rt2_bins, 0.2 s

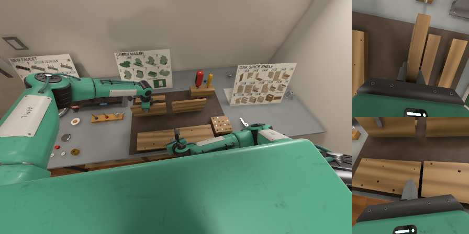R 383 -28 60, 65 17 -74, 25 -97 -1, 0. L 630 123 75, 1 15 -99, 100 -3 0, 18. Base. Head -9 58. Camera 123 -10 762, 52 -8 -85, -15 -99 0

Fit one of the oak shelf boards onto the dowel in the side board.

0 125 127 138 128 128 128 255 128 128 128 128 128 128 255 128 128 128 128 128
